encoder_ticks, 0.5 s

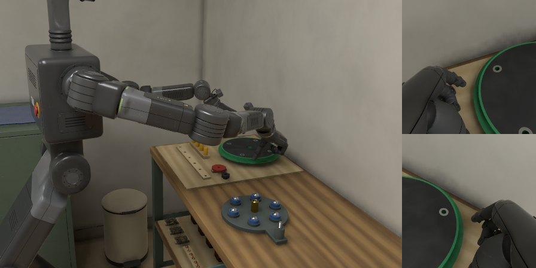R joints 74 32 -84 60 -108 40 -139, 671 -180 61, 2 32 -95, 100 -3 1, 70, tips 15 -12 123, 15 103 125, 6 43 74, -10 40 66, -21 39 59. L joints 57 12 -44 57 40 -57 36, 672 73 58, 0 -34 -94, -100 -2 1, 72, tips 15 12 123, 15 -105 124, 6 -44 75, -10 -40 66, -21 -39 60. Torso joints 355. Base. Camera -253 -1316 668, 46 82 -35, 88 -48 3
2888,2409,1090,2733,814,2498,466,70,15,-12,123,15,103,125,6,43,74,-10,40,66,-21,39,59,2700,2188,1544,2692,2500,1403,2453,72,15,12,123,15,-105,124,6,-44,75,-10,-40,66,-21,-39,60,355,0,0,2048

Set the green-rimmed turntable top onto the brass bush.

2854,2391,1086,2696,811,2458,451,70,15,-12,123,16,106,124,6,43,74,-10,40,66,-21,39,59,2676,2176,1541,2657,2492,1449,2438,72,15,12,123,15,-106,124,6,-44,74,-10,-41,66,-21,-39,60,355,0,0,2048
